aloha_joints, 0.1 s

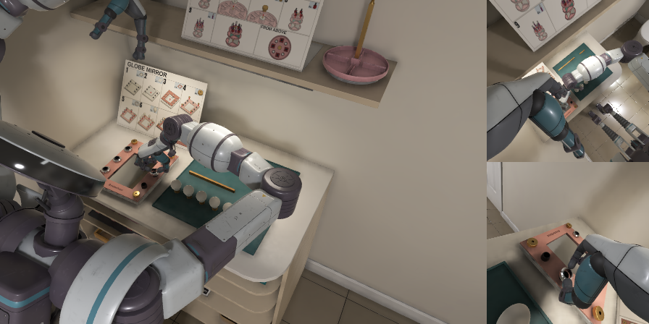R joints 113 22 -87 100 102 -59 -36, 614 171 43, 1 1 -100, -30 95 0, 15, tips 24 33 134, 26 80 136, 9 56 78. L joints 162 39 -88 82 132 -115 45, 574 154 588, -68 0 -74, -71 27 65, 119, tips 21 14 152, 30 -130 154, 6 -130 154. Torso joints 356. Base. Camera -89 -512 1017, 65 28 -70, 42 -91 3
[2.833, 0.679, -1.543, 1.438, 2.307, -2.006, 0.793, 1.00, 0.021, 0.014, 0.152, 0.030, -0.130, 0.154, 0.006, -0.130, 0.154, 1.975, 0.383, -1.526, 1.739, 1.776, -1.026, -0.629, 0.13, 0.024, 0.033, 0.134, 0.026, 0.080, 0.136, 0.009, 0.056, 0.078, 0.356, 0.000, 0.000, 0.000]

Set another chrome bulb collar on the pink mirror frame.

[2.833, 0.679, -1.543, 1.438, 2.307, -2.006, 0.792, 1.00, 0.021, 0.014, 0.152, 0.030, -0.130, 0.154, 0.006, -0.130, 0.154, 1.964, 0.383, -1.529, 1.737, 1.767, -1.021, -0.634, 0.00, 0.025, 0.034, 0.132, 0.026, 0.077, 0.134, 0.009, 0.056, 0.079, 0.356, 0.000, 0.000, 0.000]
